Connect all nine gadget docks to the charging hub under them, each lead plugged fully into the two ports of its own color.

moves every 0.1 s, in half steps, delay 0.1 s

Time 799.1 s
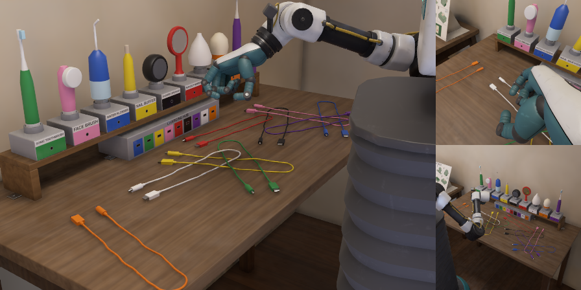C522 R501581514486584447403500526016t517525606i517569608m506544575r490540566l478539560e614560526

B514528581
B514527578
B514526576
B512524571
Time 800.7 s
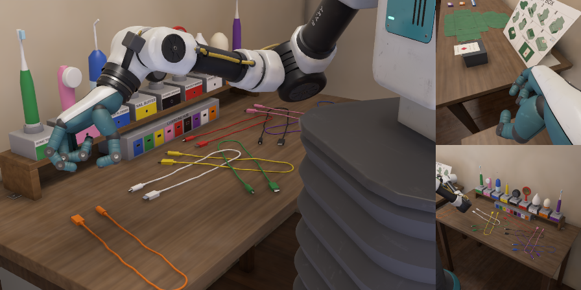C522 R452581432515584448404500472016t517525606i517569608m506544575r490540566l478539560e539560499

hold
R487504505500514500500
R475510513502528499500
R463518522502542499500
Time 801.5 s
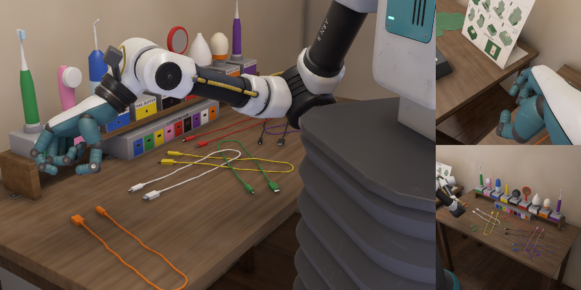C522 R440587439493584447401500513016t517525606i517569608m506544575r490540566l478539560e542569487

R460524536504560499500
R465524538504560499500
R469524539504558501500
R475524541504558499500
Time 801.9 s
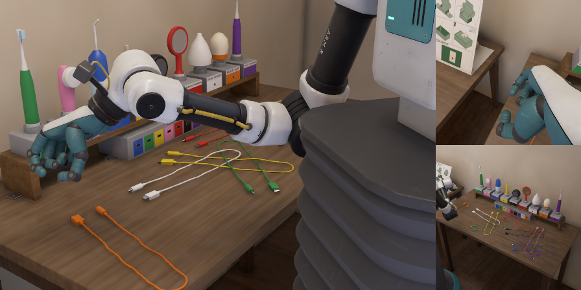C522 R432592447474586455414501551016t517525606i517569608m506544575r490540566l478539560e541577472

R481524541504558499500
R486524539504560499500
R490526538504560499500
R496524536502558499500
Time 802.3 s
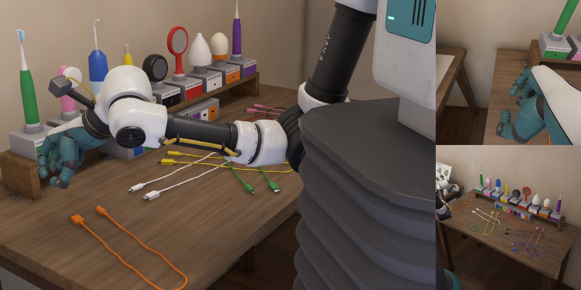C522 R427598456460587471442500581016t517525606i517569608m506544575r490540566l478539560e539580460

R500524536501558497500
R506524534501560497500
R509522531501558497500
R515524529501558497500
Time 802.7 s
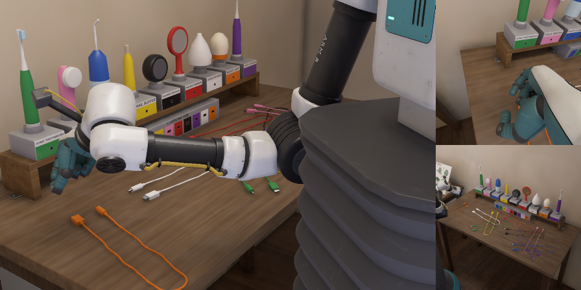C522 R428604465452587492484501599016t517525606i517569608m506544575r490540566l478539560e533580450

R517522524501558497500
R520524520501558497500
R523524515501558497500
R526524512501558496500
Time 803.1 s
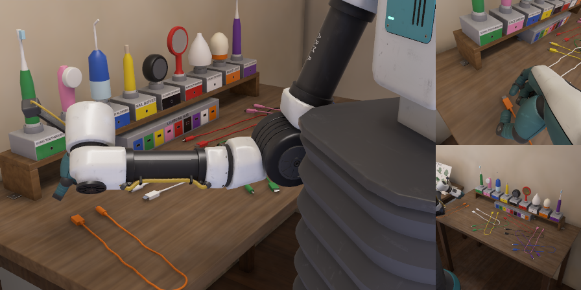C522 R431608470454588509519500598016t517525606i517569608m506544575r490540566l478539560e528578446

R527522509499558498500
R526530508499554498500
R525538506499548498500
R517544505499532498500
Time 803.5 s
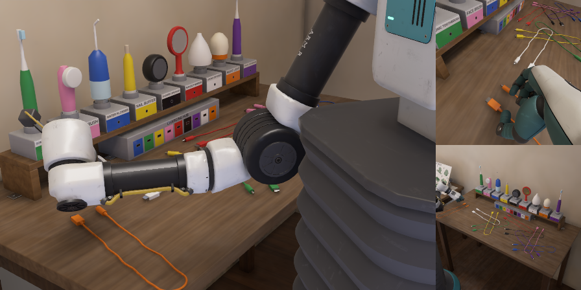C522 R436615473462589525555500583016t517525606i517569608m506544575r490540566l478539560e521575442

R509542501
R504528499
hold
hold
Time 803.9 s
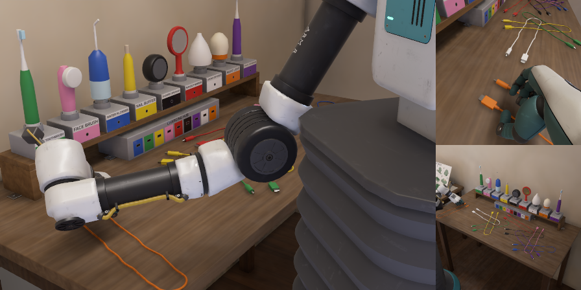C522 R438622474465589529563500577016t517525606i517569608m506544575r490540566l478539560e518574441

hold
hold
hold
R503496501
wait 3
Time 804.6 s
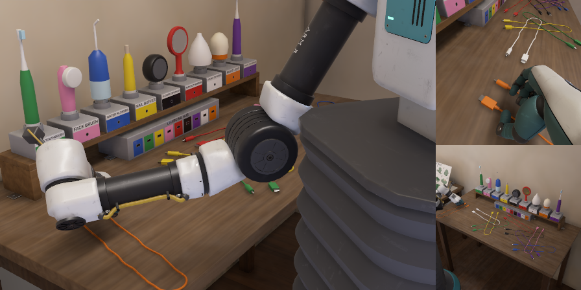C522 R438622474465589529563500578016t517525606i517569608m506544575r490540566l478539560e518574441

R488506507500502500500t500496500i500504500
R474518516500504500500
R469524520500504500500
R476526515500504500500
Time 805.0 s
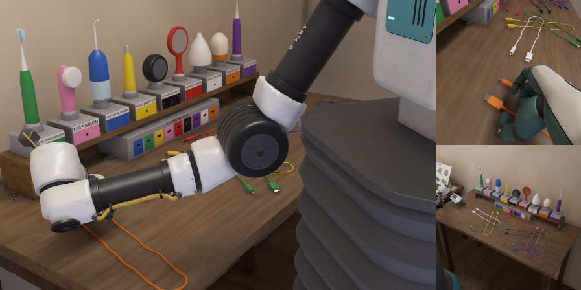C522 R434625476466589529564500576021t517522606i517572608m506544575r490540566l478539560e514572441

R486524507
R496520501
R502510499
hold
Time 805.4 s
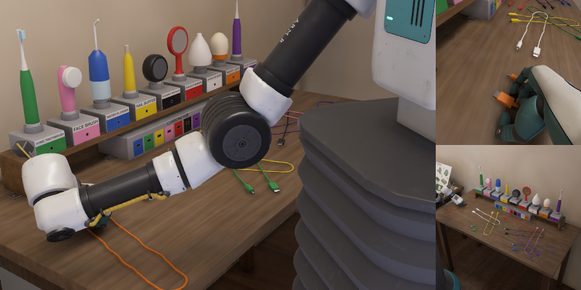C522 R431630478466589530566500575022t517521606i517573608m506544575r490540566l478539560e508568441

hold
Rt500505500i500495500
hold
Ri500495500
Ri500495500
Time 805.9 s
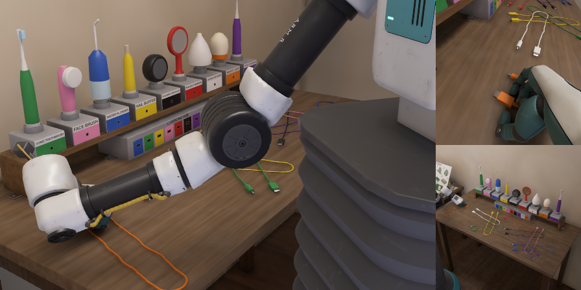C522 R431631478466589530566500576017t517524606i517569608m506543575r490540566l478539560e508568441

R503498497i501495500
Rt500501500i501495500
Rt500503500i500495500
R502498499t500504500i500495500
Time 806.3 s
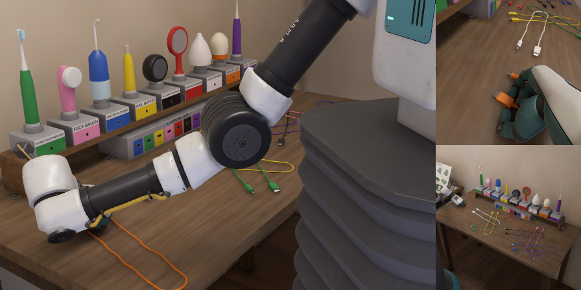C522 R431631478466589530566500576012t518527606i518564608m506543574r490540566l478539560e508568441

Ri500495500
Rt500504500i501495500
Rt500501500i500498499
Rt500505498i501495497m500500498r500500498l501500498
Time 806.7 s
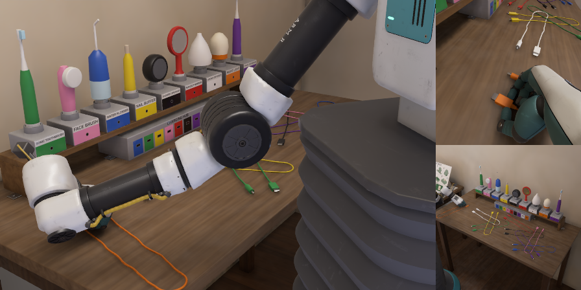C522 R431631478466589530566500576006t518530606i518559608m506543574r490540566l478539560e508568441

R502498499t501510495i502491494m500500497r500500497
Rt501511495i502489494m500500497l501501497
Rt501511495i502487493m500500497r500500497
Ri502488494m500500497r500500497l501500497
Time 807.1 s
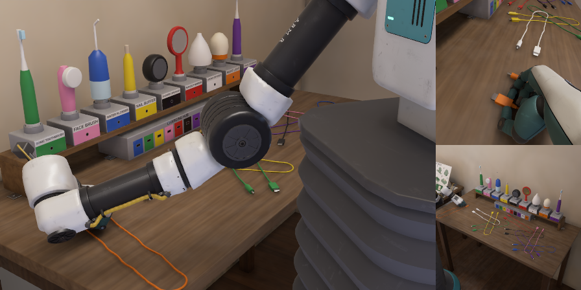C522 R431631478466589530566500576005t518532606i518560608m506543572r490540564l479539558e508568441

Rt501511494i503486493m500500497r500500497l500500498
Rm500500497r500500497l500500498
Rm500500497r500500497l500500498
Rt501507497i498490494m500500497l500501498
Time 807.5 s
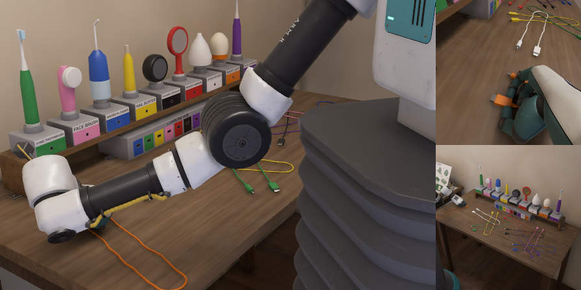C522 R431631478466589530566500576004t518533606i522559609m506544568r490540561l479540555e508568441

Rt501505498i497491495m500500497r500501497l500501498
Rt501504498i498492495m500500497l500501498
Rt501505497i501491495m500501498
Rt501507496i502490494r499501499l500501499
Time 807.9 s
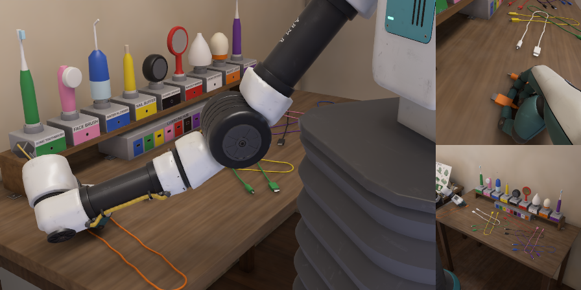C522 R431631478466589530566500576004t518532607i518560609m506544564r490541557l479541552e508568441

R504486499t501512493i503485491r499502499
R504468499t502517490i504481488
R509446512t502515491i504483489m500501499
R517434530500498500500t501510494i503487492m500501498r500501499l500501499
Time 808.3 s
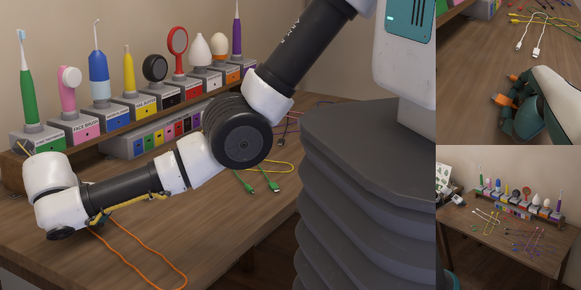C522 R432627478466589529565500576005t518532607i518560609m506545563r490542556l478542551e510569442

R531444555501496502500t501509495i503488493m500501499
R545466577501494502500i502488493l500500499
R552484592501492502500t501510495i501487492
R554490597501492502500t501508496i500489493
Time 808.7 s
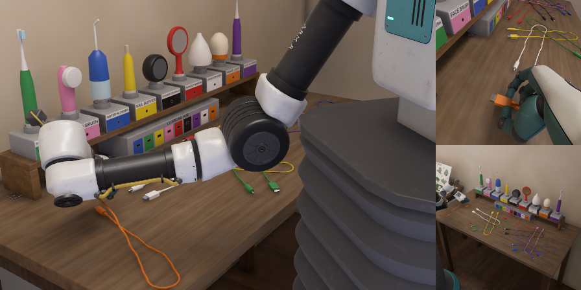C522 R437618488465589529564500577005t518532606i520560609m506546562r490543555l478543550e518573451

R553492593501492502500
R550494586500494500500
R540494569500496500500
R530494553500496500500
